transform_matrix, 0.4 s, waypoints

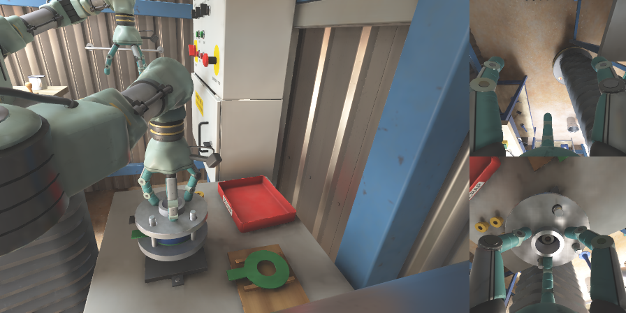R 368 -365 144, 0 0 -100, -97 -23 1, 61, tips 0 -39 146, 33 20 146, -34 19 147. L 438 221 329, 0 0 -100, 21 -98 0, 142, tips 0 82 147, 71 -41 147, -71 -41 147. Base. Camera 235 -782 462, 51 74 -43, 84 -54 5
right matrix: 0.229 -0.973 -0.005 0.368 -0.973 -0.229 -0.002 -0.365 0.001 0.005 -1.000 0.144; gripper: 0.061; thumb: 0.000 -0.039 0.146; index: 0.033 0.020 0.146; middle: -0.034 0.019 0.147
left matrix: 0.978 0.210 -0.001 0.438 0.210 -0.978 0.000 0.221 -0.001 0.000 -1.000 0.329; gripper: 0.142; thumb: 0.000 0.082 0.147; index: 0.071 -0.041 0.147; middle: -0.071 -0.041 0.147
base: 0.000 0.000 0.000

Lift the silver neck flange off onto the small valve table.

right matrix: 0.229 -0.973 -0.004 0.368 -0.973 -0.229 -0.002 -0.365 0.001 0.005 -1.000 0.144; gripper: 0.028; thumb: 0.000 -0.020 0.141; index: 0.012 0.007 0.139; middle: -0.010 0.006 0.139
left matrix: 0.978 0.210 -0.001 0.439 0.210 -0.978 -0.001 0.221 -0.002 0.001 -1.000 0.329
